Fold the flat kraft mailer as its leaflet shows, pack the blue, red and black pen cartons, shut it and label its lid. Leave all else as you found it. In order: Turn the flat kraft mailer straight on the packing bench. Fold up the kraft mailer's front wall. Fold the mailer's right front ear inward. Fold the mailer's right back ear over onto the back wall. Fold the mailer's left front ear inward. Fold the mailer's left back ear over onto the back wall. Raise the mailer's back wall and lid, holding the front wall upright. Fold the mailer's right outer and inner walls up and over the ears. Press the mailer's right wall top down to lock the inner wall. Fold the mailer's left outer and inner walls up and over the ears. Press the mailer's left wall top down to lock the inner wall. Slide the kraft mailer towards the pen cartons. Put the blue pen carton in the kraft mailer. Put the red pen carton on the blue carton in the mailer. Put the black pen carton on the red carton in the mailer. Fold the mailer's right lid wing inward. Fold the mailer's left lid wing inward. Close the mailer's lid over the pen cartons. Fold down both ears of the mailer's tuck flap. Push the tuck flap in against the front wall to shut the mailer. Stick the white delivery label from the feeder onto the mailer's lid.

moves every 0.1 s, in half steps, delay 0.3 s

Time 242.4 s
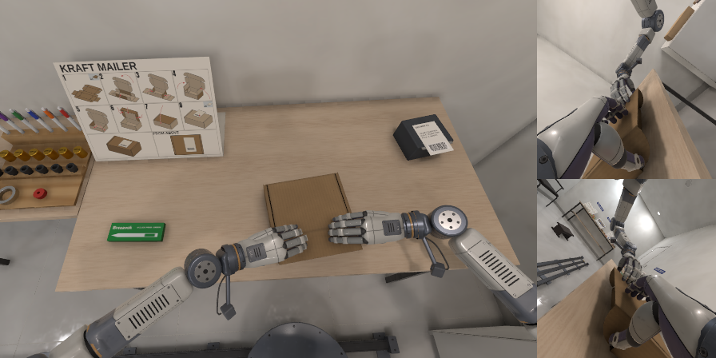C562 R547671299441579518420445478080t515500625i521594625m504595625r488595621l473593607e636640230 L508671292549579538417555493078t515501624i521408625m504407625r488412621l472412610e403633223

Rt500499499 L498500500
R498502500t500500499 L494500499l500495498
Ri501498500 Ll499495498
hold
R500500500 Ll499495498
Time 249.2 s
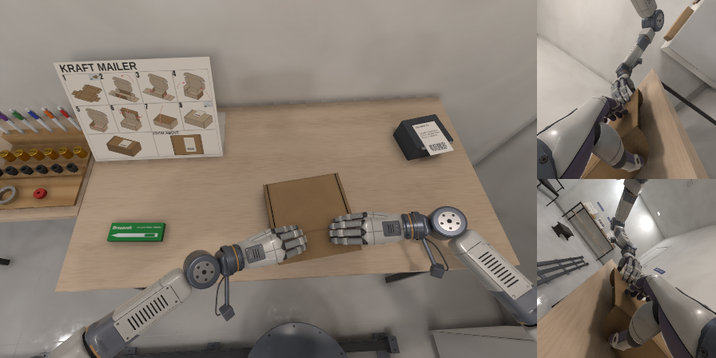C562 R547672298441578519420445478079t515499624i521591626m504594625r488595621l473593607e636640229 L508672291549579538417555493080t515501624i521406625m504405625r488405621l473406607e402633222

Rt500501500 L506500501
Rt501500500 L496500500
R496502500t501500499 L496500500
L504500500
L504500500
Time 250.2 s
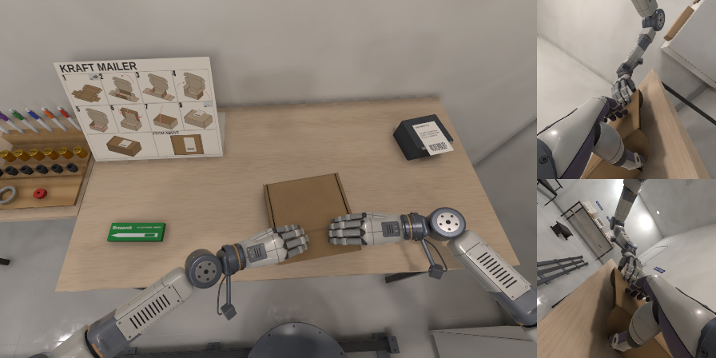C562 R547673298441578519420444479081t515498624i521595626m504594625r488595621l473593607e636641229 L508671292549579538417555493080t515501625i521406625m504405625r488405621l473406607e403633223

L498500500
L506500501
Rt500502501i500499501 L502500502
R502502502 L494502499
Ri500498501 L496502500t500499501
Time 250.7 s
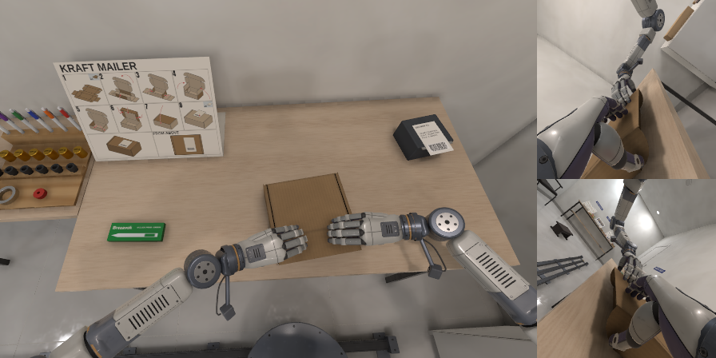C562 R546673298441579519420445479081t515499624i521594625m504594625r488595621l473593607e635641229 L508672292549579538417555493080t515501624i521406625m504405625r488405621l473406607e403633223

Ri501499500 L506500501e501496508
Ri501498501 L504500502e499496508
R502502500 L496500502
R502502500 L496502500
R502500500t500499499i500498500 L504500500
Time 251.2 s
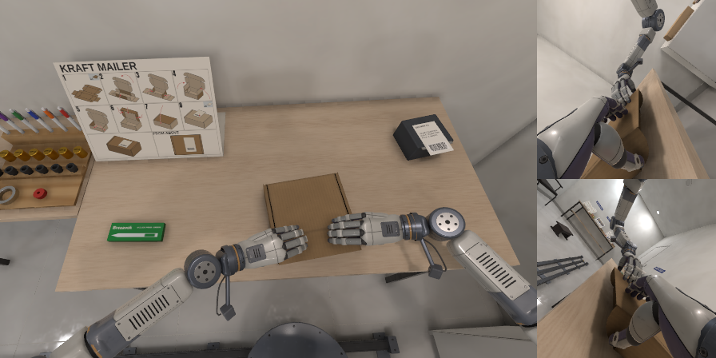C562 R546673298441579519420445479080t515500625i521595625m504594625r488595621l473593607e635641229 L508672292549579538417555493080t515501624i521406625m504405625r488405621l473406607e403633223

L502500500
R502502502 L496500500
L498500500t500500499
Ri499497500 L506502501
R498500500 L504502500
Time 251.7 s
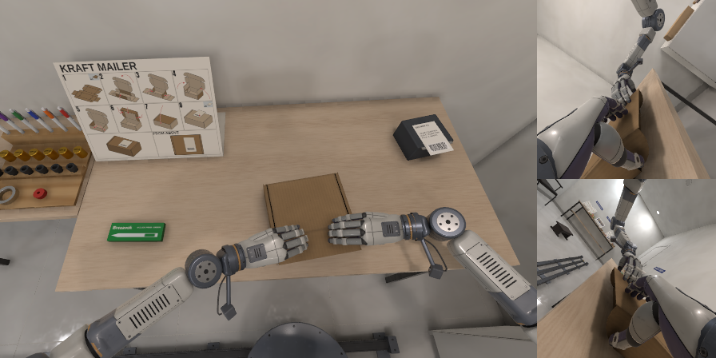C562 R547673299441579519420445479080t515499624i521595625m504594625r488595621l473593607e635641229 L509672292549579538417555493080t515501625i521406625m504405625r488405621l473406607e403633224

L496500500
R498502500t500501501i500496501 L496500500
L504500500
R498502500 L504502502
L496500502t501499501
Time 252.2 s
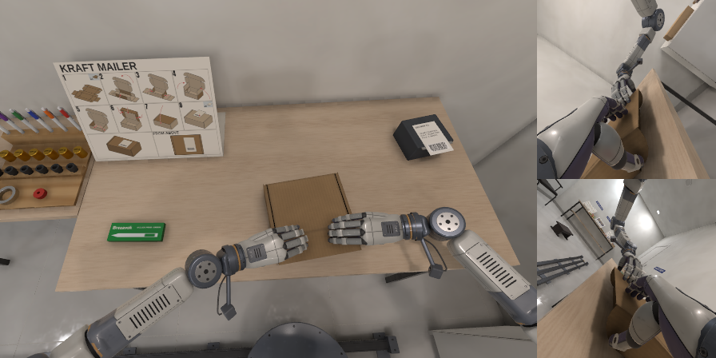C562 R547673299441579519419445479081t515499624i521595625m504594625r488595621l473593607e635641229 L508672292549579538417555493080t515501624i521406625m504405625r488405621l473406607e403633223

L498500500
R496502500 L504500500
L502502500
L494502501
L498502500
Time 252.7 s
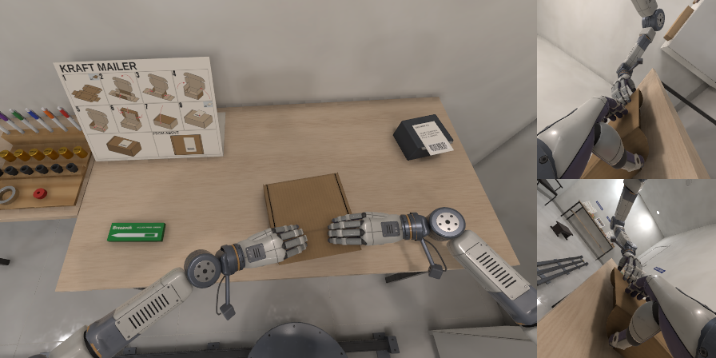C562 R547673299441579519420445479080t515499625i521594625m504594625r488595621l473593607e635641229 L508672292549579538417555493080t515501624i521406625m504405625r488405621l473406607e403633223

R498504500t501501499 L506500501
L504500500
R500504502i500498500 L494500501
L496500500t499499500
R500502500i500498500 L504500500
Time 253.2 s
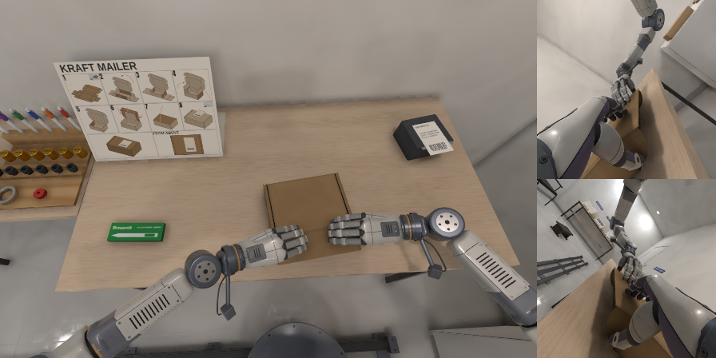C562 R546673298441578519420444479080t515499625i521594626m504594625r488595621l473593607e635641229 L509672292549579538417555493080t515501625i521406625m504405625r488405621l473406607e403633223

R502502500 L504500500
L496502502
R502504502 L494506501
R500506502t500500501 L498512502
R500506502 L502510502
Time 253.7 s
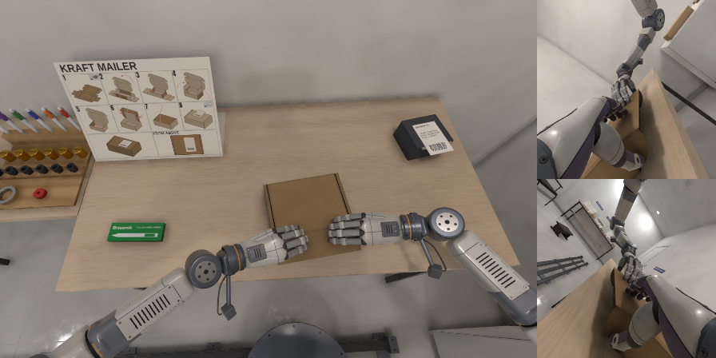C562 R546673298441578519420444479080t515499624i521594625m504594625r488595621l473593607e635641229 L509672292549579538417555493080t515501625i521406625m504405625r488405621l473406607e403633223

Ri501497501
R500504502
hold
Rm500499501
hold
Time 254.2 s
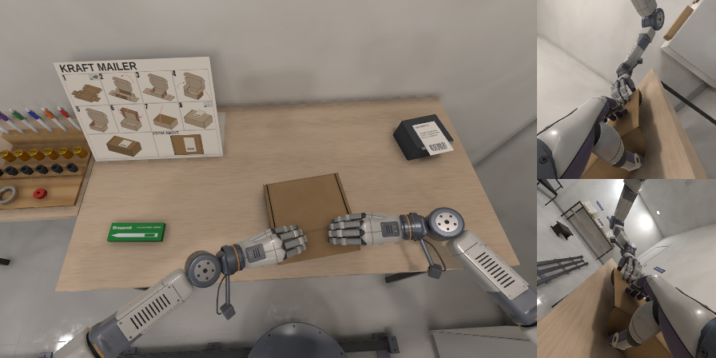C562 R547674299441578519420445479081t515499625i521595625m504595625r488595621l473593607e635641229 L508673292549578538417555493080t515501625i521405625m504405625r488405621l473406607e403634222

L498492502498500504500
R500502502500500498500i500497500m500498500 L490468503495500509500e472452533
L487450509492500517500e468434553
Ri499497500 L496454520487500527500
L506468531482498534500
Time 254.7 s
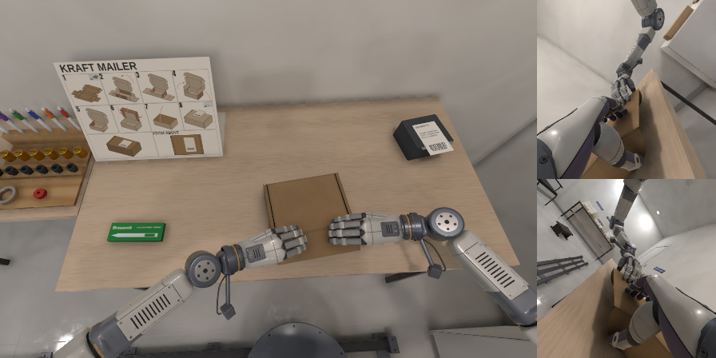C562 R547674299441578519420444479081t515499625i522595626m504595626r488595621l473593607e635641229 L508673292549579537417555493080t515501625i521405625m504405625r488405621l473406607e403634223

R500504502 L512474538481496538500
L509476539481496538500
L509476541482496536500
L510480548482498536500
L515484564484498536500
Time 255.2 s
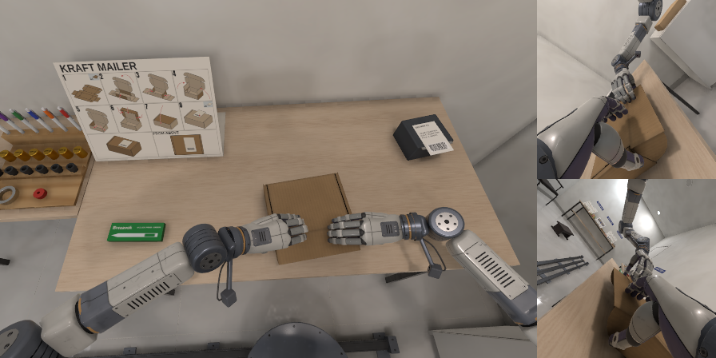C562 R547673299441579519420445478080t515499625i521594625m504595625r488595621l473593607e635641229 L507665296532590530408537489080t515501625i521406625m504405625r488405621l473406607e402624238

R502502496499504494500m501498501 L517494579487498529500
R507498489500512482500 L517508595492498517500
R509494479502516470500m501497500 L512522584
R507496473504510464500 L506530551
R505502474504504466500 L502530518
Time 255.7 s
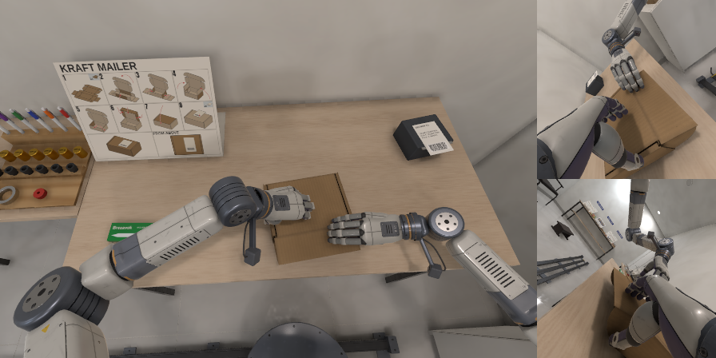C562 R547673299442579519419445479080t515499625i521594625m504595625r488595621l473593607e635641229 L509660310500599515401503483080t515501625i521406625m504405625r488405621l473406607e415621259

R505510478503500474500m500494500 L500520502
R502510484502500482500i501498501e513482508
R503504494i501500501 Lt501500500i501499500
R502490500498500502500i500502500
R504474500496500516500m501495501
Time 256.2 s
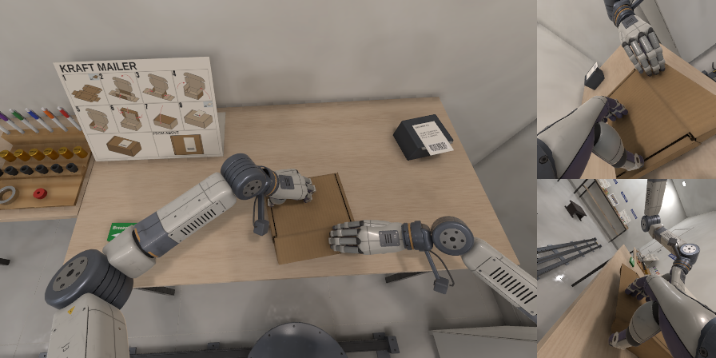C562 R549673293464590525407467484080t515499625i520592625m504596625r488595621l473593607e643633229 L510664321498599514402501483080t514501625i520406625m504405625r488405621l473406607e422622264

R508460501495500528500i500502499 Lt501500500
R508454501494500534500m500501500
R508452501492500535500m500503500
R504454500492500535500m500504500 Li501498500
R488462499494500532500
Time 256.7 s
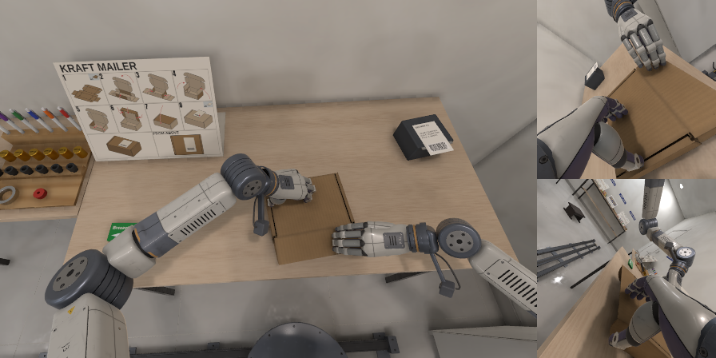C562 R550669292458588524409461484078t515499625i521594626m504591626r488595621l473593607e645631227 L510664321498599514402501483080t515501624i521406625m504405625r488405621l473406607e422622264

R457476493497500524500 Lt502500500
R425490487498500514500e471532511
R407502483
R407516487
R418530492 Li501497500
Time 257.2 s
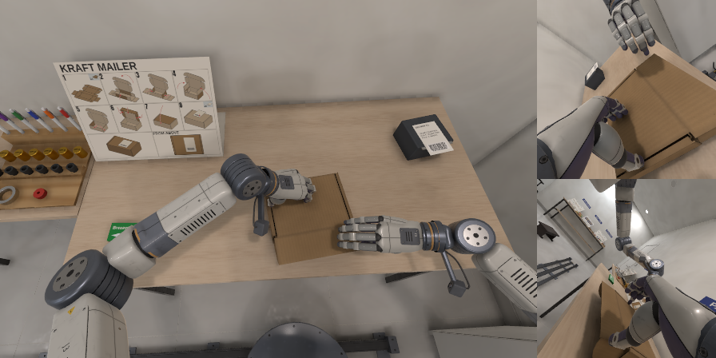C562 R547658291436574520423438487080t515499625i521594625m504594626r488595621l473593607e643635222 L510664321498599514402501483080t515501624i521407625m504405625r488405621l473406607e422622264

R438540499
R459540507
R474538513
R482532520t500499499
R487530525
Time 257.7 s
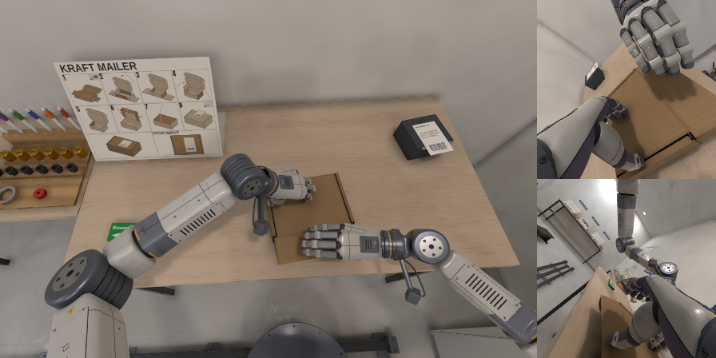C562 R526662288435573520424436487080t515500625i521594625m504594626r488595621l473593607e633643228 L510664321498599514402501483080t515501624i521406626m504405625r488405621l473406607e422622264

R491526529
R492524531t498498500
R494518532t497497500
R496514532t496497500
R496510532t495497500 Li501497499
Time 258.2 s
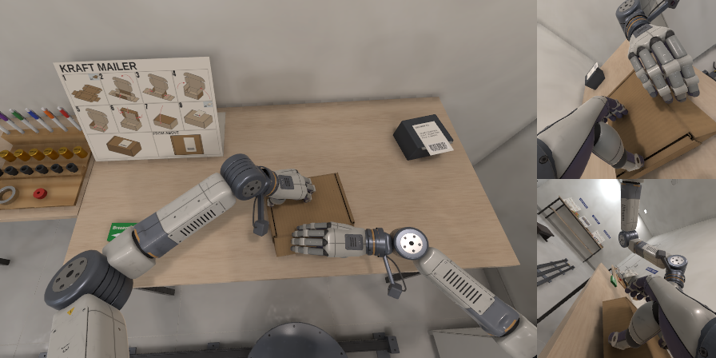C562 R522669292435573520424436487079t517501624i521594625m504594626r488595621l473593607e627648230 L510664321498599514402501482080t515501624i521406626m504405625r488405621l473406607e422622264

R497506528t494497499
R497504524t493496499
R500502518t492496499
R500502514 Li502497500
Rt491497499
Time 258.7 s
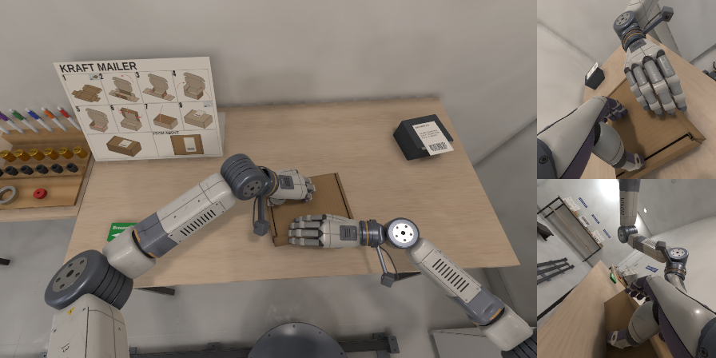C562 R520672298435573520424436487079t518500625i521594625m504594626r488595621l473593607e623649233 L510664321498599514402501482080t515501624i521406625m504405625r488405621l473406607e422622264

Rt490497499
hold
R503500506t492503499i500495500m500496499r500495500l500492502 Li502498500
R509490489t496511500i500487500m500489500r500487500l500488502e519490492
R520474470t497511500m500488500
R542452467502502502500t499512500i500488500m500488500r500488500l500493501 L498504498
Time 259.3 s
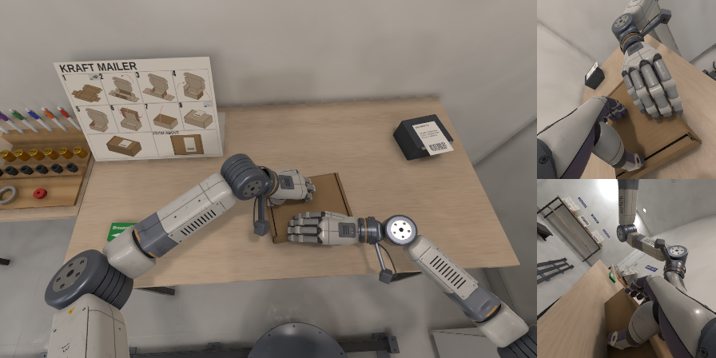C562 R520672299435573520424436488080t518499625i521594625m504594626r488595621l473593607e622649234 L510664321498599514402500482080t515500624i521405625m504405625r488405621l473406607e422622264

R565438481500508504500t501510500i500495500m500490500r500495500l500495500 L494492497t500501500i501499500
R588448506499516508500t500509500i500495500m500495500r500495500 L481476506493500505500
R602470524501524510500t500503500i500496500m500496500r500496500 L464462516487500509500t499500500i500501500
R609488535503530510500t500503500 L451462524480500512500i499502500
R608494539503532510500t500504500i500497500m500497500e525484439 L449470524478500512500
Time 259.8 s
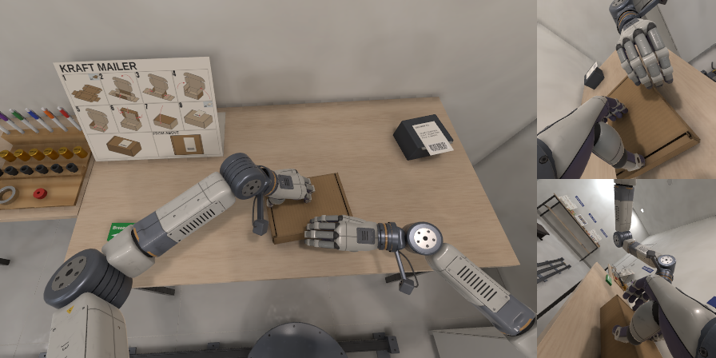C562 R529662294435572523425435490049t515514624i521579625m504578625r488579621l473579609e631645229 L509664321497599513402500483082t516501624i522404625m504405625r488405621l473406607e422622264

R608496541501532512500t500501500i500499500m500499500e517488444 L466482518485498508500i499501500
R610496541501532512500e508494447 L485492508
R608496539501532512500t500499500i500501500e500500452
R608496539501532512500e495504457
R606496541501532510500e492506465
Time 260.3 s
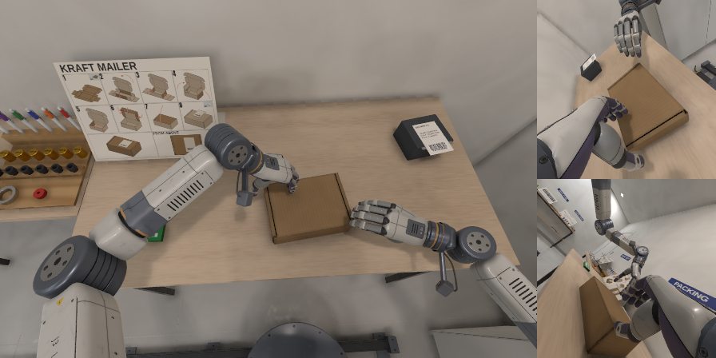C562 R556659304436566540431428508040t515519625i521574625m504574625r488576621l473578609e640639214 L499656325490599500402490482081t515501624i521405625m504405625r488405621l473406607e421615268

R606496541503532510500e489508473
R606496541503532512500e488510478
R608496541501532512500
R606494541501532510500
R606494541501534510500
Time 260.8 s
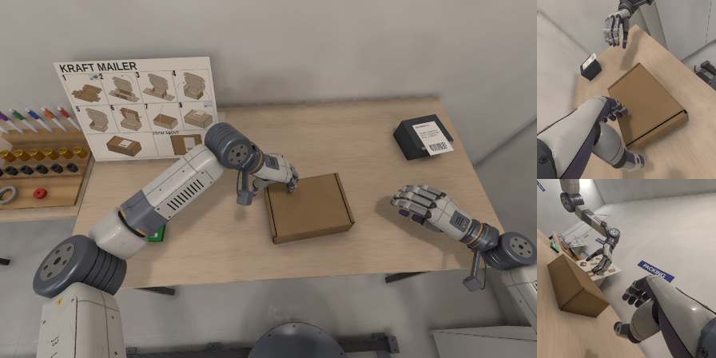C562 R582657314443559557443421524041t515518625i521575625m504575625r488576621l473578609e639640205 L499656325490599500402490482081t515501624i521405625m504405625r488405621l473406607e422614268

R606496541501534510500
R606496541501534512500e475524511
R602496542503532512500e476522519
R599500548503534512500e477520527
R576514559503536512500e471524539
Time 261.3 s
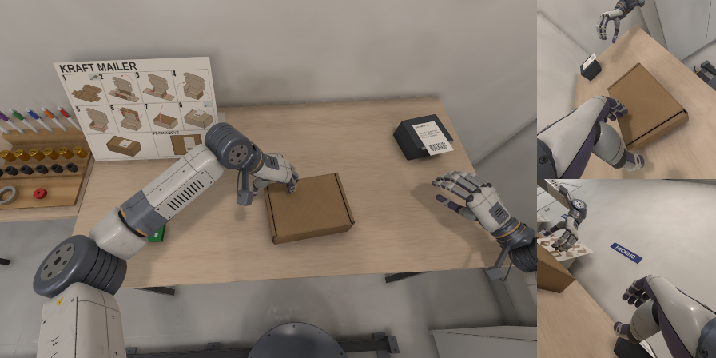C562 R609656324455554571459417537041t515518625i521575625m504575625r488576621l473578609e635643203 L499656325489599500402490482081t515501624i521405625m504405625r488405621l473406607e422614268

R550532572501538512500
R515546578501536512500
R493548574501530510500
R484536550501520506500
hold
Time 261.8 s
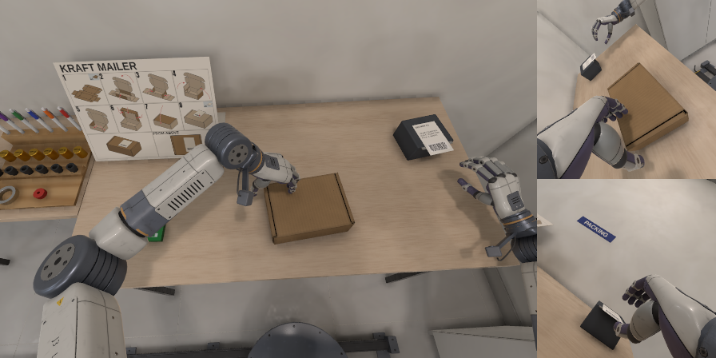C562 R629659339472548583481413545041t515518625i521575625m504575625r488576621l473578609e628649211 L499656325489599500402489482081t515501624i521405625m504405625r488405621l473406607e422614268

hold
hold
L500500500
R498504514t500505500i500495500m500495500r500495500l500494500
R495510540
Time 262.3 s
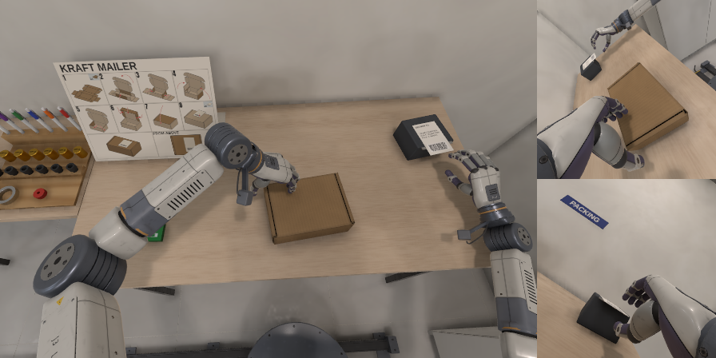C562 R627664348480547586490412546041t515518625i521575625m504575625r488576621l473578609e617655220 L499656325489599500402490482081t515501624i521405625m504405625r488405621l473406607e422614268

R491512557498502500500t500505500i500495500m500495500
R489510557t500505500i500495500m500495500r499495500l500495500e493492558
R491506545t500505500i500495500m500495500l500495500
R494502530t500505500i500495500m499495500r500495500l500495500
R496500518t500505500i500495500m499495500r500495500l500495500
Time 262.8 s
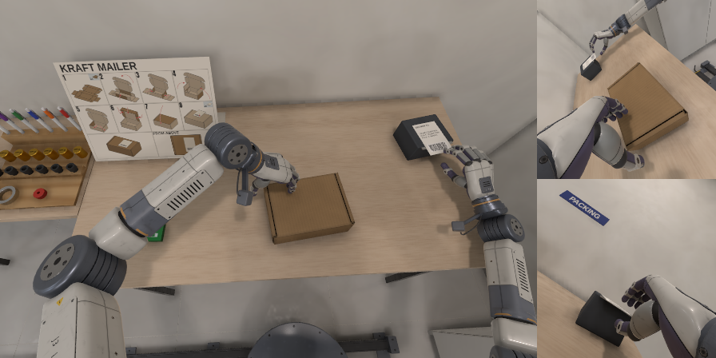C562 R626666354480547586490412546032t515523625i521571625m504570625r488571621l473572609e616655226 L499656325489599500402490482081t515501624i521405625m504405625r488405621l473406607e422614268

R497500508t500505500i500495500m500495500r500495500l500496500
R498500504t500505500i500495500m500495500r500495500l500495500
R500500502t500505500i500495500m500495500r500495500l500496500
Rt500505500i500495500m500495500r500495500l500496500
Rt500505500i500495500m500495500r500495500l500496500
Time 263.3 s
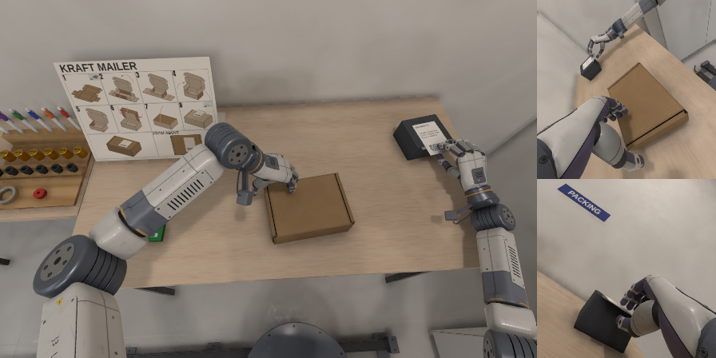C562 R625667361481548586490412547016t515531625i521562625m504562625r487563621l473564609e615654233 L499656325489599500402490482081t515501624i521405625m504405625r488405621l473406607e422614268

Rt500505500i500494500m500499500r500495500l500496500
Rt500505500i500499500r500495500l500496500
Rt500506499r500495500l500496500
Rt500503499i500496499m500497499r500494500l500494500
Rt500507497i499493498m500496499r501498499
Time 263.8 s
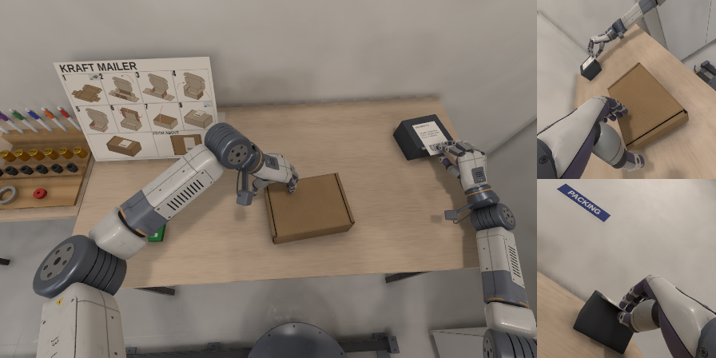C562 R625666361481547586490412546004t515538625i521556626m504557626r487555622l473558609e615654233 L499656325489599500402490482081t515501624i521405625m504405625r488405621l473406607e422614268

R500500500r501497499
R503492490t501508497r501497499l500498500
R505480478t501508497i500494498m501497499r500498499
R511462459t501508498i500493498r500497499
R513444439t501509497i500493498m500497499
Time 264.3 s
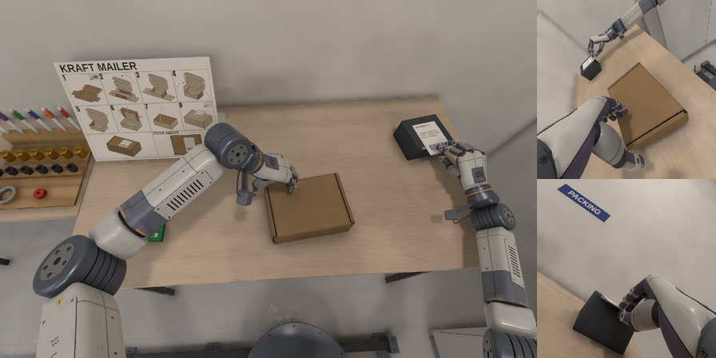C562 R625666361481547586490412546000t515540624i521555626m504556626r488553622l473552609e615654233 L499656325489599500402490482081t515501624i521405625m504405625r488405621l473406607e422614268

R504430432498500500500t501509497m500497499e562480417
R484428432492498497500t501510496i499493497m500496498l500499500e581460409
R448436444480496496500i499492497r500499500
R414446458473496493500
R393456469471496493500
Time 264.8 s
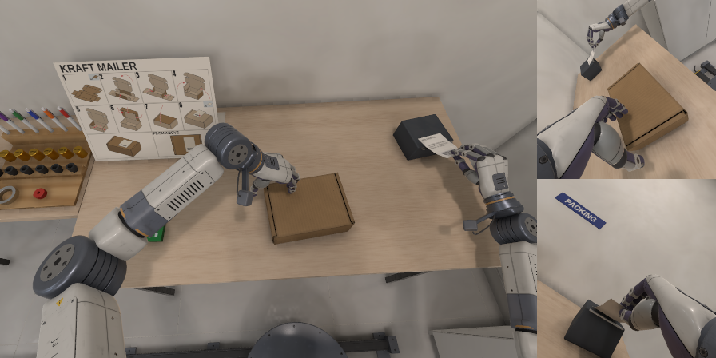C562 R627656351481548586490412547000t515542624i521553626m504555626r488550621l473551609e623652220 L499656325489599500402490482081t515501624i521405625m504405625r488405621l473406607e422614268

R392466473469496492500e623320551
R418478478474498495500e580354560
R448488484480500496500e541404547
R463492488486500496500e518448532
R465488490488500497500 Le498492502
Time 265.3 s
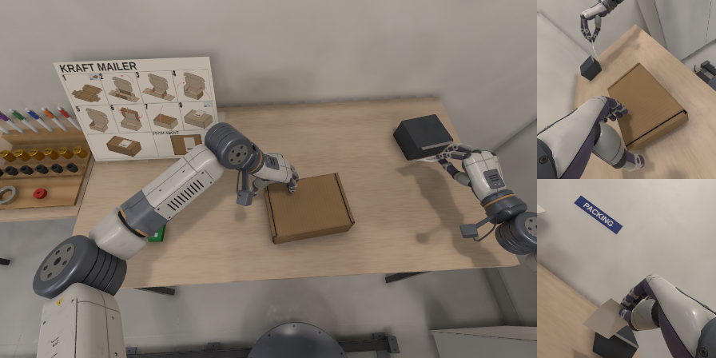C562 R605643339482568571483426566000t515543623i521553626m504554625r488550621l473550609e653622215 L499656325489599500402490482081t515501624i521405625m504405625r488405621l473406607e422614268

R461490491488498497500e506468531
R461488493490498497500e507454539
R463492492492500497500e507450541
R465492490494500499500e504454537
R465496490494500499500e500462536
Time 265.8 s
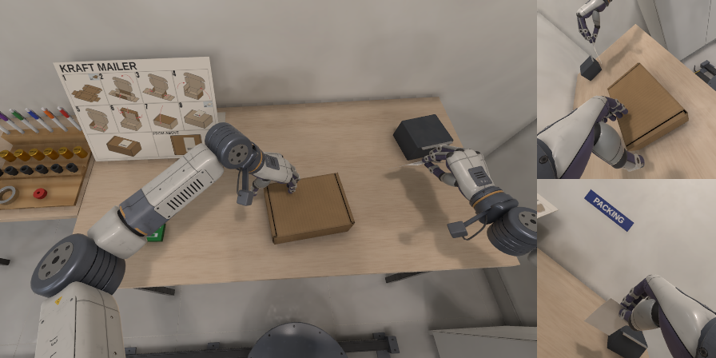C562 R595642336484576563481435574000t515543623i521553626m504554625r488550621l473550609e659607224 L499656325489599500402489482081t515501624i521405625m504405625r488405621l473406607e421614269

R463496490e498464538
R461496489496500500500e495460544
R459496489496500500500e493460545
R440498483500500500500e484482552
R413504474506502501500
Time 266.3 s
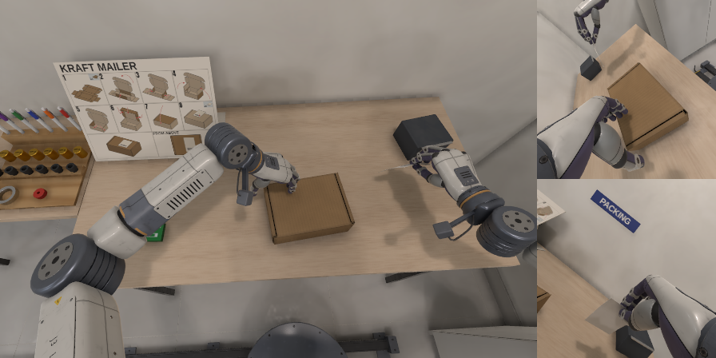C562 R586640333485579560481438576000t515543623i521553626m504554625r488550621l473550609e659596233 L499656325489599500402489482081t515501624i521405625m504405625r488405621l473406607e421614269

R393512467514502502500
R387518467522504503500
R387520467526504505500
R387520465527506507500
R387518465527506507500e408592566
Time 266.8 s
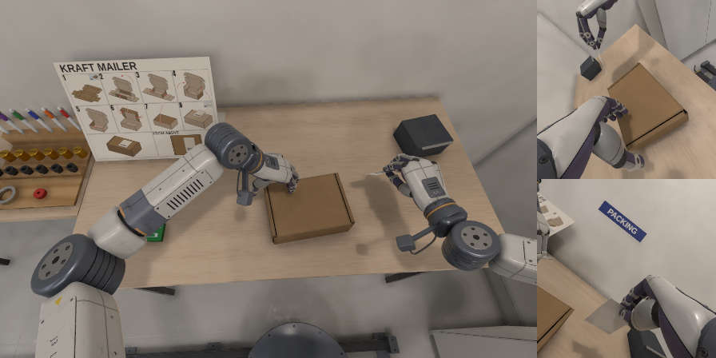C562 R570640329485577563482436574000t515543623i521553626m504554625r488550621l473550609e654596247 L499656325489599500402489482081t515501624i521405625m504405625r488405621l473406607e421614269

R387520467528506505500
R393518469526504505500
R405520471522504505500
R436512480516502504500
Rt502509497i500492497r500499500
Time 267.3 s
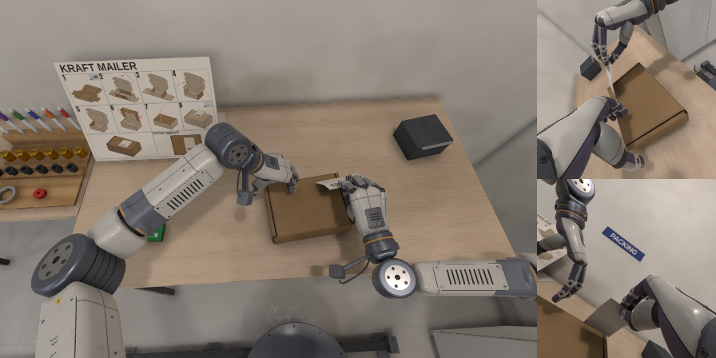C562 R540645320485558580489419557000t515543623i521553626m504554625r488549621l473550609e634618263 L499656325489599500402489482081t515501624i521405625m504405625r488405621l473406607e421614269

R496500500
hold
hold
R498504502500504500500
R496510502500506500500
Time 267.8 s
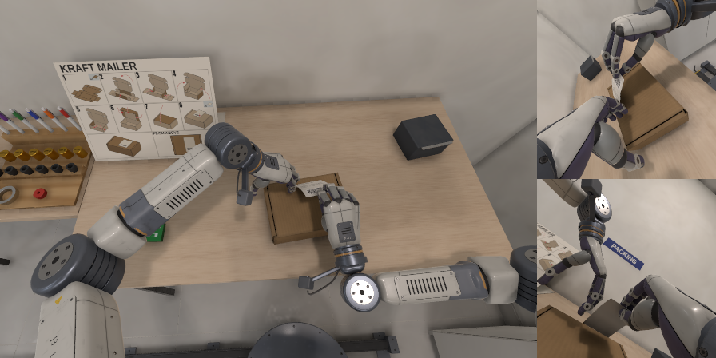C562 R529646317485550585492414550000t516542624i521553626m504554625r487549621l473550609e620629267 L499656325489599500402490482081t515501624i521405625m504405625r488405621l473406607e421614269

R496514498
R501516492e494504499
R504520486498500500500
R504524480496500500500 L502500500
R505530478492500499500 L513502506
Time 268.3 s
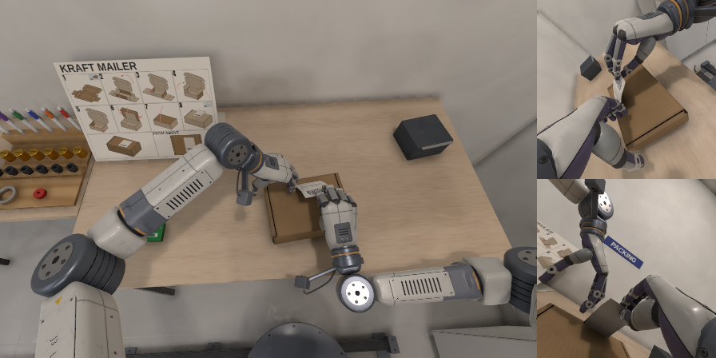C562 R528648317487550585493414550000t516542624i521553626m504554625r487549621l473550609e619630267 L499656325489599500402490482081t515501624i521405625m504405625r488405621l473406607e421614269

R505532478490500499500 L531504510500502500500
R504534482490500497500 L551508512
R504532484490500499500 L561510513
R501530488492500499500 L559516511
R501524492494500499500 L547522510
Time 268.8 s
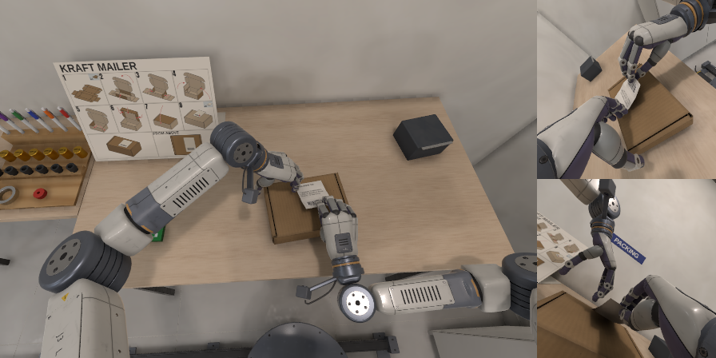C562 R529655312488555583492416554000t516542624i521553626m504554625r487549621l473550609e619632265 L503657326489599500402490483081t515501624i521405625m504405625r488405621l473406607e424614270

L530526506
R500506498 L516526502
Rt501508497r500498499 L506522501
L502518500
hold
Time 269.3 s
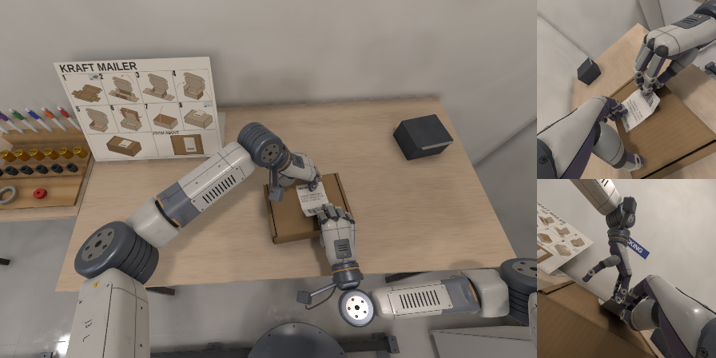C562 R530660310488559580491419558000t516542624i521553626m504554625r487549622l473550609e619634262 L514662329489599500402489483081t515501624i521405625m504405625r488405621l473406607e434616275

hold
hold
Lm499498501
Lm499497501
R500502504
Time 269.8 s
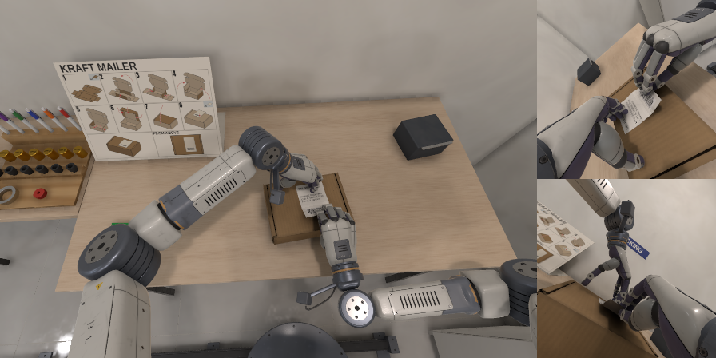C562 R530661310488559580491419558000t516542624i521553626m504554625r487548621l473550609e619634262 L515663329491600500402491483080t515501624i521406625m505407625r488405621l473406607e434618274

hold
Li499499500m499496501
hold
hold
R500500504t501504499i499496499m500499500 Lm499495501
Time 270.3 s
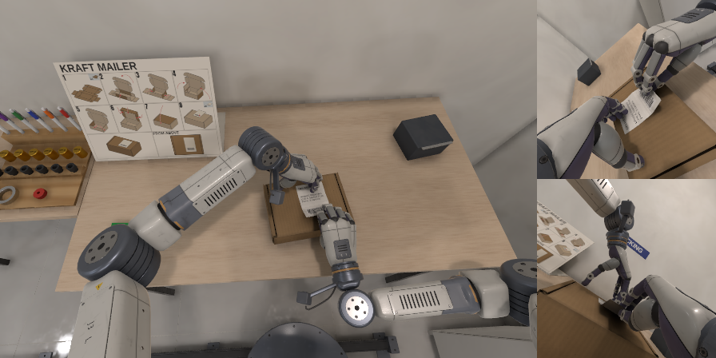C562 R530661310488559580491419558000t516542624i521553626m504554625r487548621l473550609e619634262 L515663329491600501402491483080t515501624i521406625m504407625r488405621l473406607e434618274

R499498506t500501500i500500501m500499500r500499500
R499496506t500498500i500502500m500502500r500502500l500502500 Li500500501
R499496508t500496500i501507501m500505500r500504500l500505500 Li501500501m499494501
R499496508t500489500i500511500m500512501r499515500l500512500e499492508 Li501500500
R501496506t500486500i500514500m500510500r500512500l499517500
R502496504t500486500i500509498l500513500
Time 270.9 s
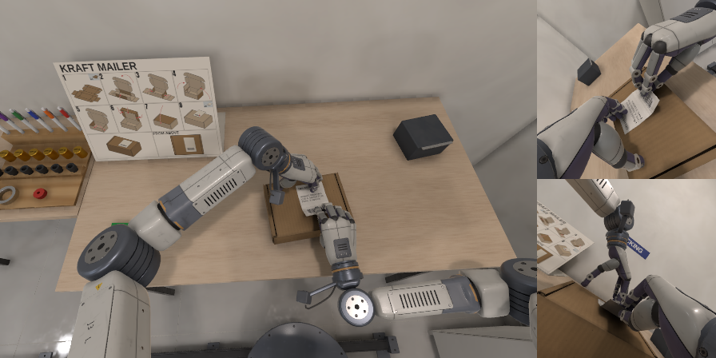C562 R530660310488559580491419558000t515541624i521553626m504555625r487549621l473550609e619634263 L515663329491600501402491483080t515501624i520405626m504407625r488405621l473406607e434618274

Rt500489500r501507501l500508500 Lm499494501
R500500500t500493500i500501499
hold
R500502498t499499500 Lm499493500
R500500496t499501500
